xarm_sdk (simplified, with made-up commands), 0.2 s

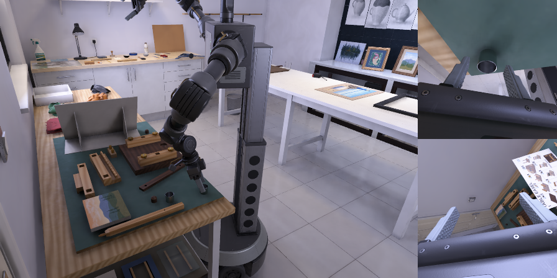R 550 -283 721, 60 62 -50, -1 -63 -78, 110. L 201 411 54, -34 3 -94, -9 -100 0, 62. Base. Camera 296 1377 736, -11 -89 -43, -99 12 1
right.set_servo_cartesian([550.0, -282.7, 721.4, -122.8, -21.9, -30.7])
right.set_gripper_position(850)
left.set_servo_cartesian([201.4, 411.4, 53.6, 179.8, 20.0, -5.2])
left.set_gripper_position(482)
base.move(0.0, 0.0, 0.0)

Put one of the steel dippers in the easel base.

right.set_servo_cartesian([549.7, -282.3, 721.5, -122.8, -21.9, -30.7])
left.set_servo_cartesian([198.5, 411.7, 44.5, 179.8, 19.5, -5.5])
